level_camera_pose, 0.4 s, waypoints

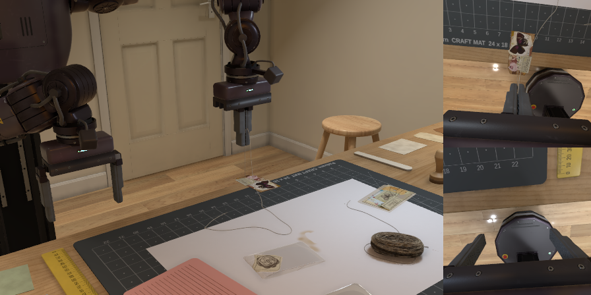R -249 362 749, 0 100 0, -83 0 -56, 110. L 36 304 915, 0 100 0, -83 0 -56, 1. Camera 1135, -1 33 94, 100 3 0
R438590437500600500417500444110 L509576479500600500417500444001

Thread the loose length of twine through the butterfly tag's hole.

L509578479500600500417500444004
